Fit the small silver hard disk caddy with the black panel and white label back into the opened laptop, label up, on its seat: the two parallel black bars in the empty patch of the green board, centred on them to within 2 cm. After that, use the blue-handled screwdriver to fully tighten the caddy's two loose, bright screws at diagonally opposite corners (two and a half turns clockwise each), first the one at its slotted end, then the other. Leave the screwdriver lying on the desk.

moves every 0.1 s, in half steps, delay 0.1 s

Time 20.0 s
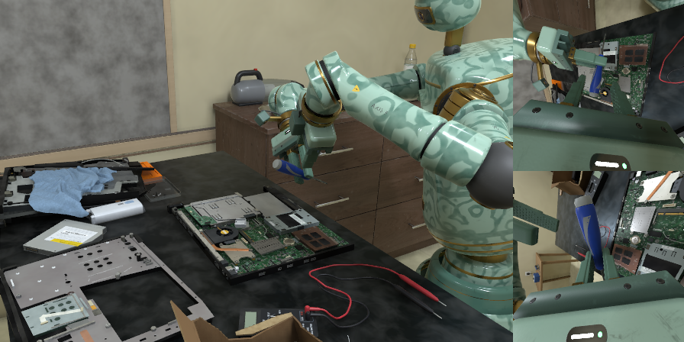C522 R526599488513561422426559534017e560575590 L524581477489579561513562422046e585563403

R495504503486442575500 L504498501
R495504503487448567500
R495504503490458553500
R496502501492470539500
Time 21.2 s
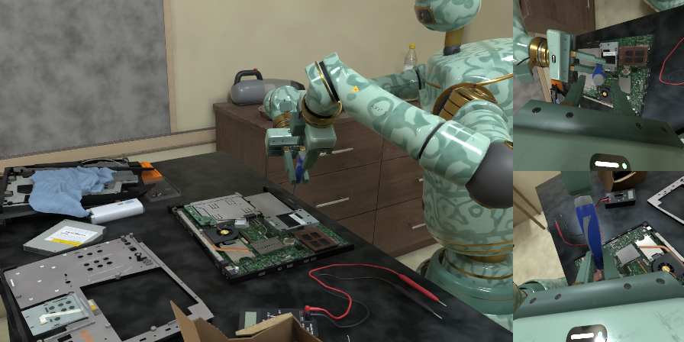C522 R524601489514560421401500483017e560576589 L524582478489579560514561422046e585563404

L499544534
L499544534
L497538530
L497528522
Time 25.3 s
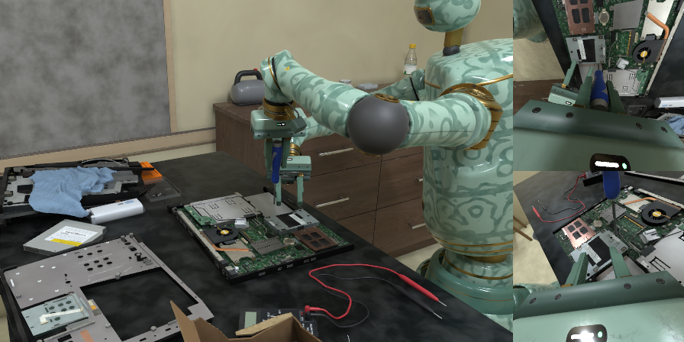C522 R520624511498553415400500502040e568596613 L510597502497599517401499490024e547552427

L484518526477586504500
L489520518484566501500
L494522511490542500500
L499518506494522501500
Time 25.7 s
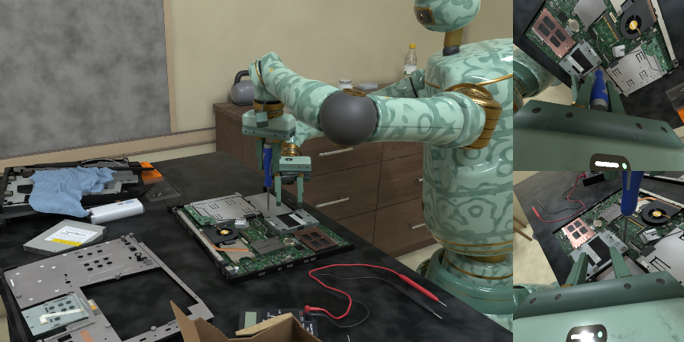C522 R520624511498553415400500502040e568596613 L507601506500600502410500544024e538552440

hold
L502502500
hold
hold
R502500500500500500460 L502500500
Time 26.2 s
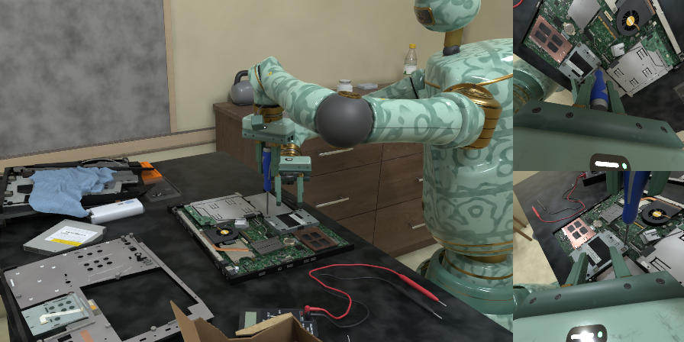C522 R520624511498553415400500502040e568596613 L507603507500600500413500550024e537554442

R502500498 L502504502
R501508492 L504506503
R501514484 L504504503
R503520484 L502502500
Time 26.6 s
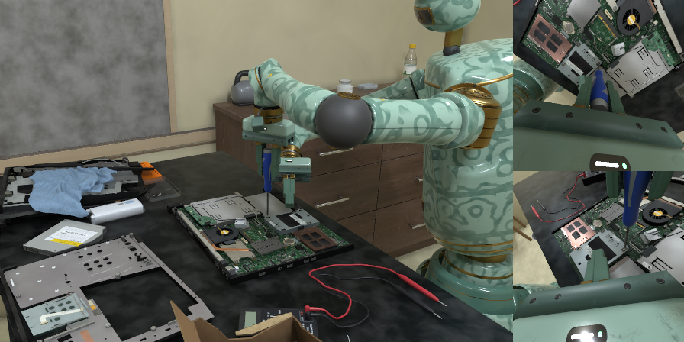C522 R520626510498553415400500502000e568596612 L507604507500600500413500549024e537554442

R502520488
R501522494
R501518496
hold
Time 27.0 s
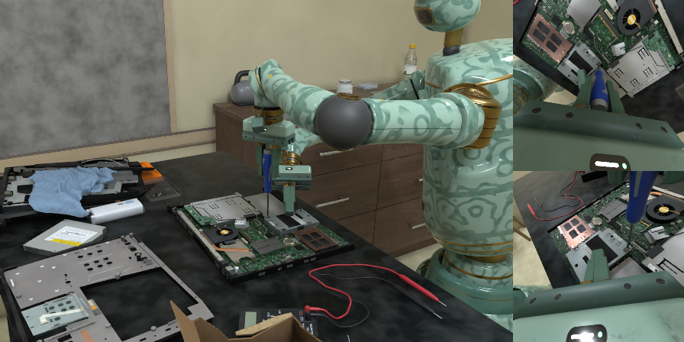C522 R520629508498553415400500502000e568599610 L507604507500600500413500549024e537554442

R500514500
hold
hold
hold
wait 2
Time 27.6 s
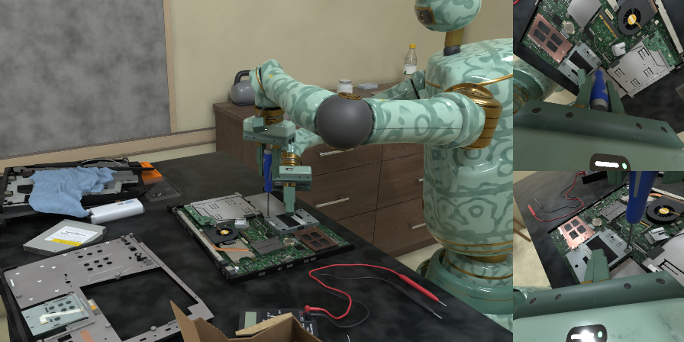C522 R520629508498552414400499502000e569599609 L507604507500600500413500549024e537554442

L498500500
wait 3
R502510502 L502504500
L502506500
R500508502 L502504500
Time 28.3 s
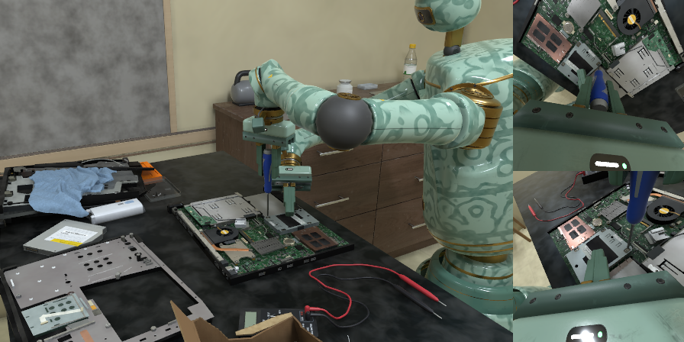C522 R521629508498552415400499502000e569599609 L507605507500600500413500549024e537555442

R500508500
L500500500
hold
hold
hold
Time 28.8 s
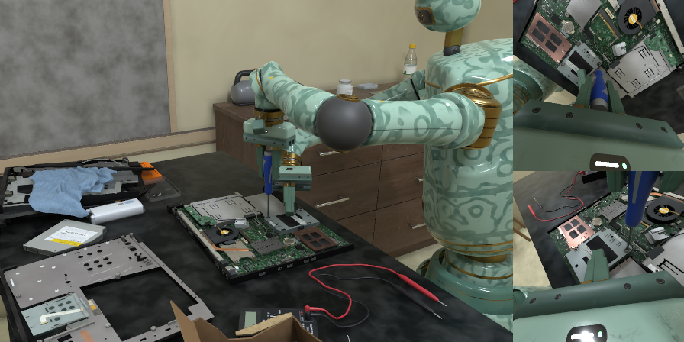C522 R521629508498552415400500502000e568599609 L507605508500600500413500549024e537555442

hold
L500502500
hold
L500506498
L500510498500504500500
L500510498500520500500
L500510498500538500500
L500510498500548500500
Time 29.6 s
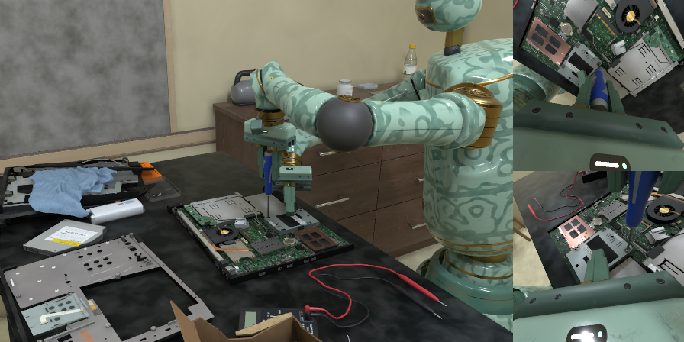C522 R521629508498552415400499502000e568599609 L508605508500600500418500557024e537556442

L500510498500554500500
L500510498502576500500
L501510496502602500500
L501510496502614500500
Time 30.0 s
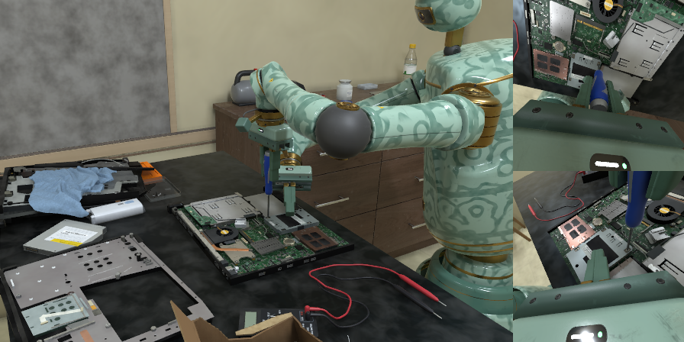C522 R521629508498552415400499502000e568599609 L508606507500600500454500589024e536559442

L499510496502616500500
L499510496502616500500
L498510498502616500500
L498510498502618502500
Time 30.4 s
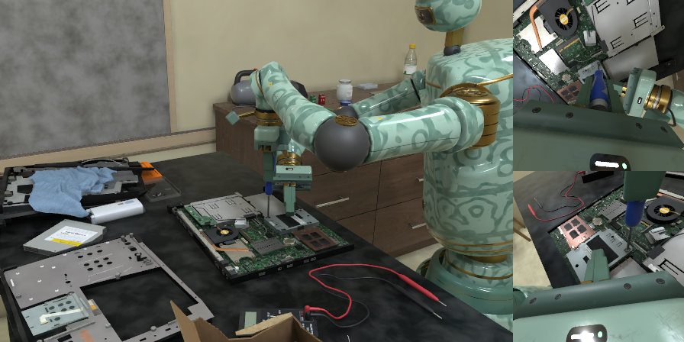C522 R521629508498552415400499502000e568599609 L508606506500600499534500594024e536564442

L496510497504616501500
L496510497504616501500
L496508499504608501500
L498500502502562500500
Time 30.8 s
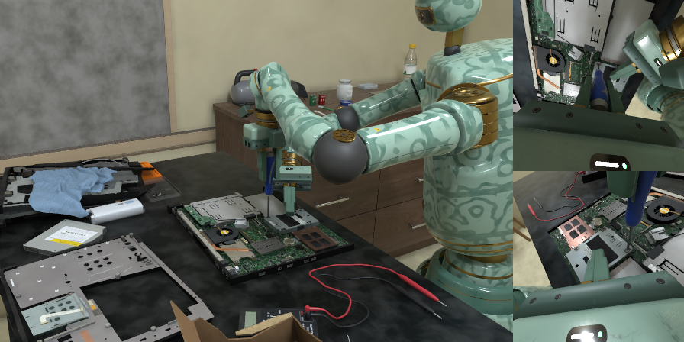C522 R521629508498552415400499502000e568599609 L507606506500600499592500538024e536570443

L500492502502512500500
L500492500502492500500
hold
hold
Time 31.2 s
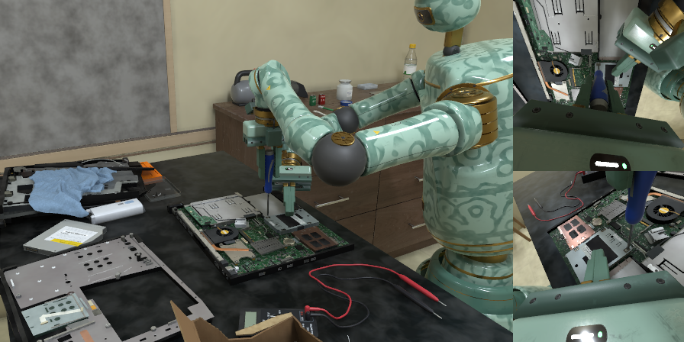C522 R520629508498552415400500502000e568599609 L507604506500600500596500526024e536571443

hold
L502500498498452500500
L504500499498402500500
L504498501500380500500
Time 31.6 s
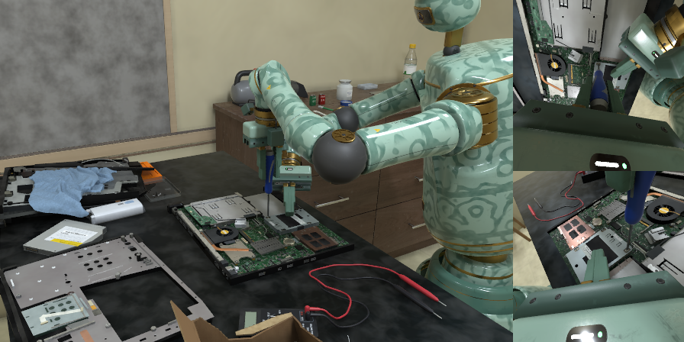C522 R520629508498552415400500502000e568599609 L507605506500600500588500548024e536570443

L504498503500380500500
L501500504498380498500
L499500504498380498500
L499500504498380500500
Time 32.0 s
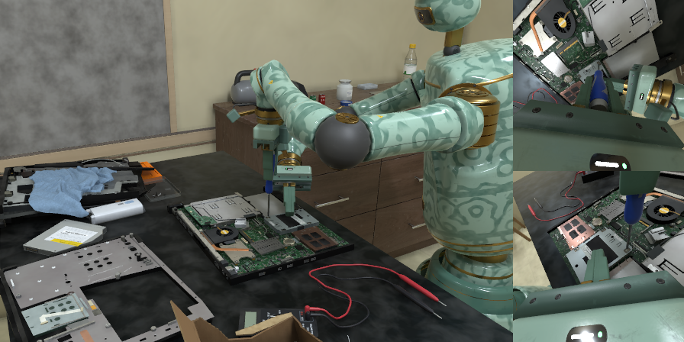C522 R520629508498552415400500502000e568599609 L508605506500600500520500598024e536563441

L499498504500378500500
L499498504500378500500
L497500504498380500500
L497500504498380500500
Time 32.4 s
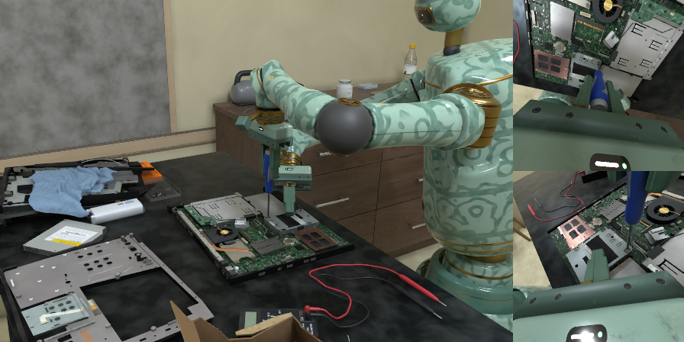C522 R520629508498552415400500502000e568599609 L508605507500600500437500578024e537557441

L497498504498378500500
L496498501500378500500
L496500499500378500500
L496500499498380498500
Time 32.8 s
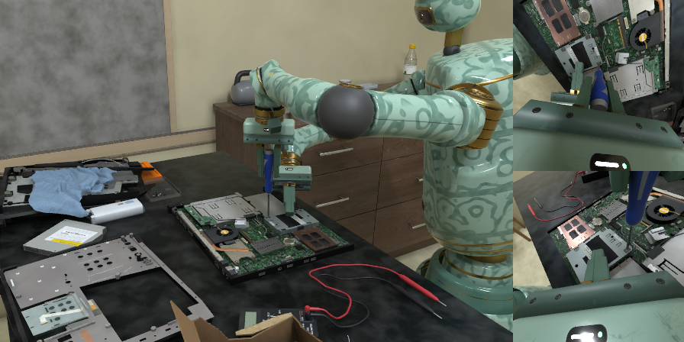C522 R520629508498552415400500502000e568599609 L507605508500600500400500502024e537550442

L496498499498380498500
L496498497498378500500
L499500496500378500500
L499500496500378500500
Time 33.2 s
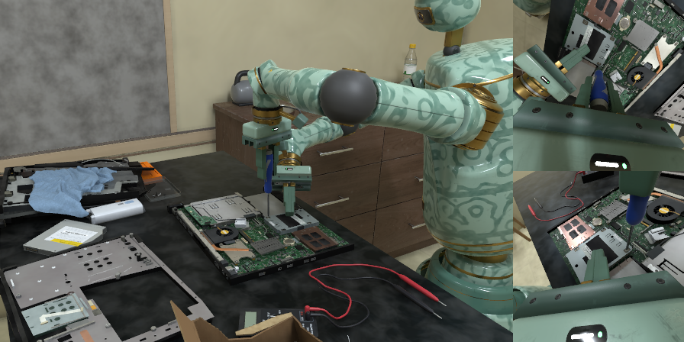C522 R520629508498552415400500502000e568599609 L506605507500600500435500424024e538544443

L498498498498378500500
L500498498498378500500e509462509
L501500496500388500500
L501500496500428500500
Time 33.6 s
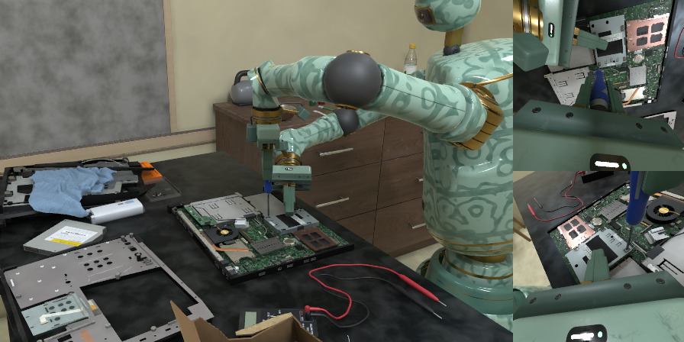C522 R520629508498552415400500502000e569599609 L506604507500600500516500401024e539538444

L500500498500472500500
hold
hold
L500500498
L498502498
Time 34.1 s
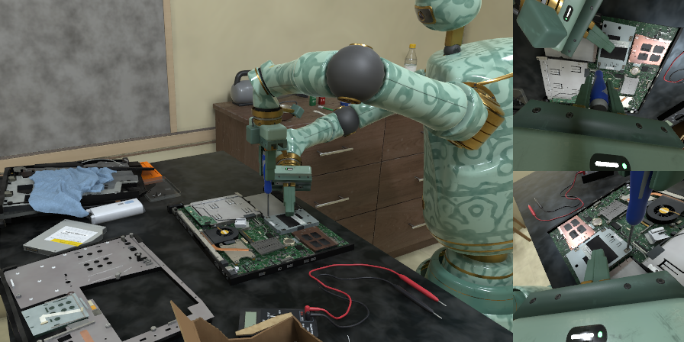C522 R520629508498552415400500502000e569599609 L506605506500600500537500407024e540535444

hold
L500502498
hold
hold
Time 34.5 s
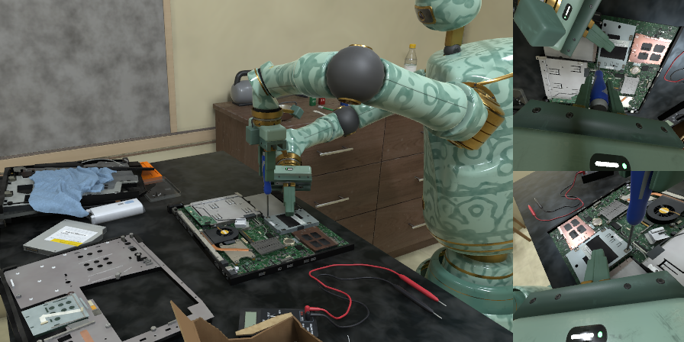C522 R520629508498552415400500502000e569599609 L506605506500600500537500407024e540536444

L500502500
L500504500
L502506500
L502510500500504500500
L500510500500528498500
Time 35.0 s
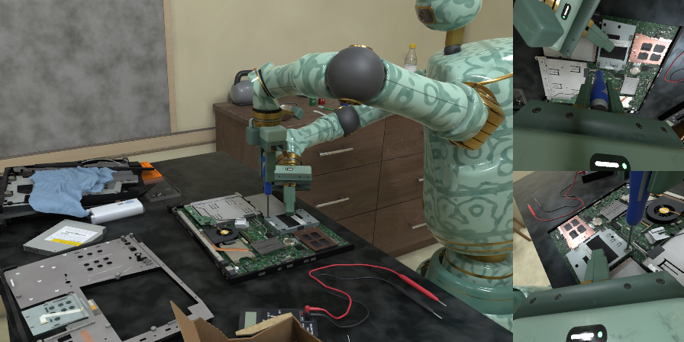C522 R521629508498552415400500502000e569599609 L506605506499600500537500407024e540536444

L500510502500558498500
L502510502502586498500
L502510502502604500500
L504510503502612498500
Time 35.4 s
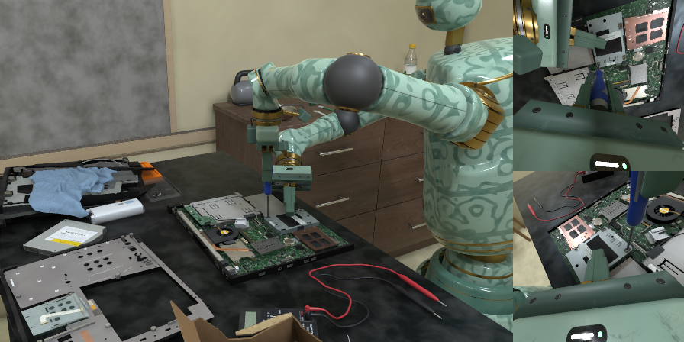C522 R521629508498552415400500502000e569599609 L506605506499600500491500400024e539539444

L504510503500614498500
L504510503500616498500
L504510501500614498500
L504510501500614498500e497526493
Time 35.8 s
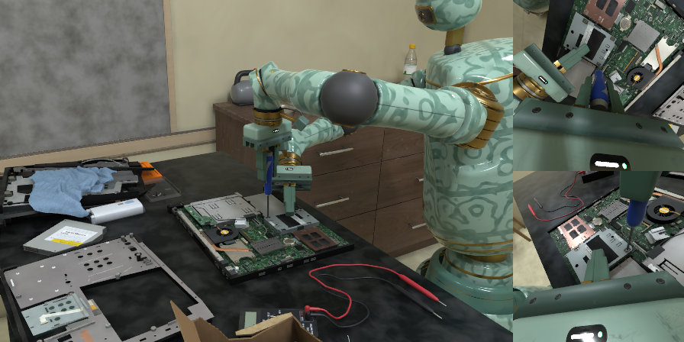C522 R521629508498552415400500502000e569599609 L506605507499600500421499438024e538545443

L506510501500614498500
L506510499500612498500
L504510499500612498500
L505510497500614498500
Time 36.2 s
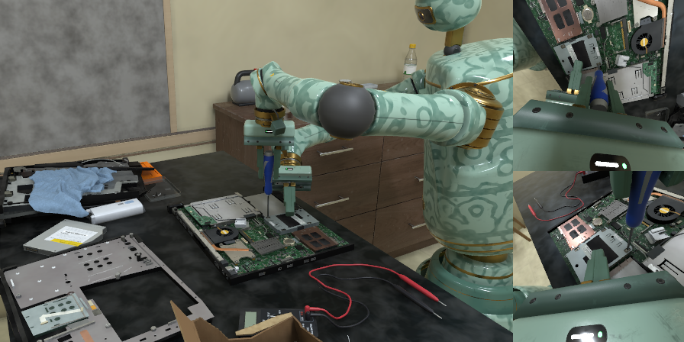C522 R521629508498552415400500502000e569599609 L507605508499600500401499514024e537550442

L505510497500614498500
L503510496500614498500
L503510494500614498500
L503508494502614498500
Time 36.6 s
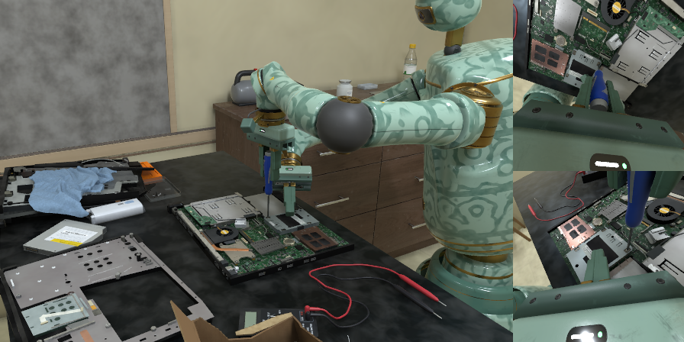C522 R521629508498552415400499502000e569599609 L508605507500600500442500582024e537556441

L501510494502614500500
L501510494500614500500
L499508496500614500500
L499508496500614500500
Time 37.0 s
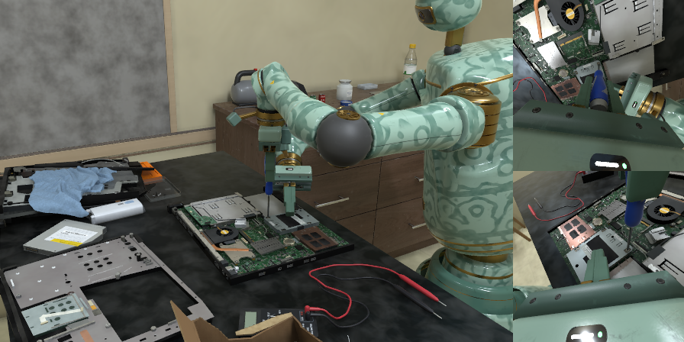C522 R521629508498552415400499502000e569599609 L508605506499600500520500598024e537562441

L499510496500614500500
L499508496502614500500
L497508495502604498500
L498500498500560498500
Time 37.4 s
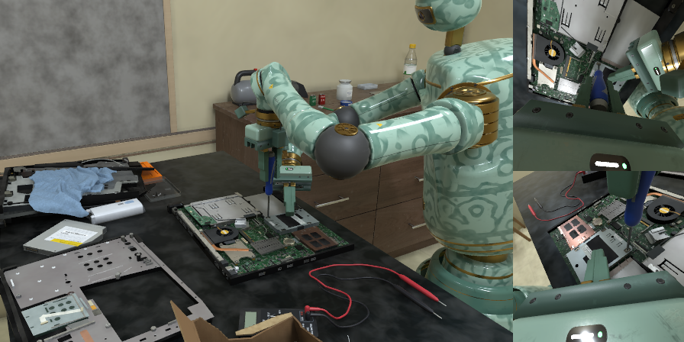C522 R521629508498552415400500502000e569599609 L508605506499600500584500554024e537568441

L500492500500504500500
L502490500498444500500
L502494502498402500500
L504498503500382500500
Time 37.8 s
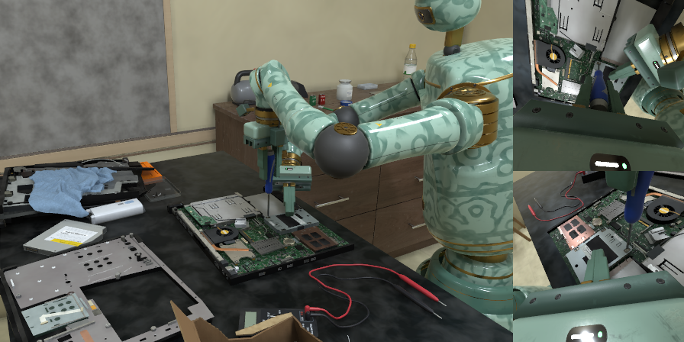C522 R520629508498552415400500502000e569599609 L508604506500600500578500562024e536567442

L501500504500380500500
L501498504500380500500
L499498504498378498500
L500500502498378498500
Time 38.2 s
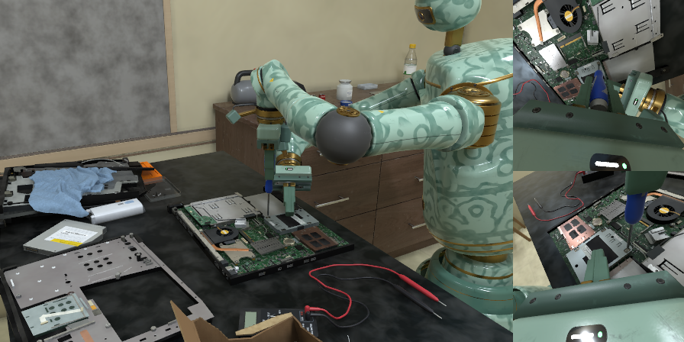C522 R520629508498552415400500502000e569599609 L508604507500600500503500600024e537560441

L499500504498380500500
L499500504498380500500
L497498504500378500500
L496500501500378500500
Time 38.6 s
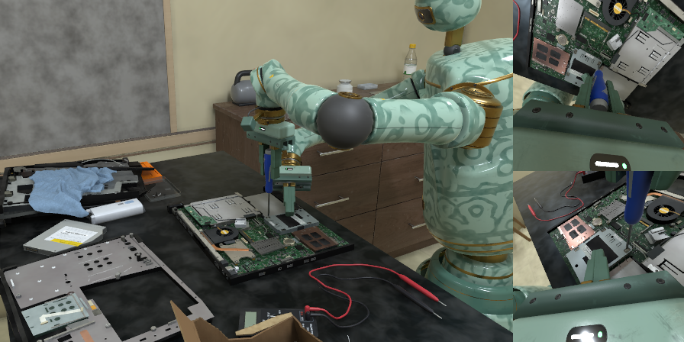C522 R520629508498552415400500502000e569599609 L508604507500600500425500566024e537554441

L496500499498378500500
L496500499498378500500
L496498499500380500500
L496498497500380500500
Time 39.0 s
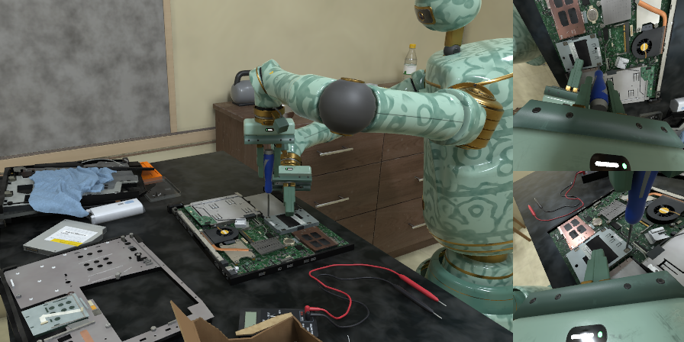C522 R520629508498552415400500502000e569599609 L507604507500600500401500484024e538548442

L496500497500378498500e508464503
L498500498498378498500
L498498498498380500500
L499498496498380500500
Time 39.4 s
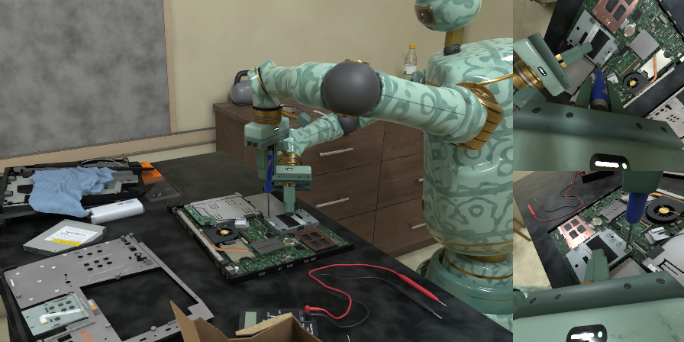C522 R520629508498552415400500502000e569599609 L506604507500600500449500414024e539541443

L499500496500378500500
L501500496500378500500
L501500496500386500500e505482505
L500498498500428500500
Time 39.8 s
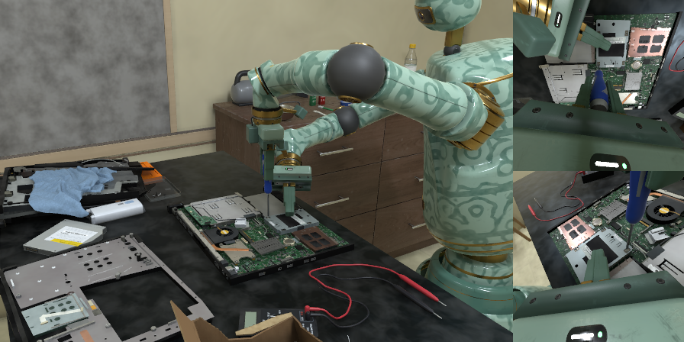C522 R520629508498552415400500502000e569599609 L506604506500600500533500406024e541535444

L500500498500472500500
hold
hold
L500502500
L500506500
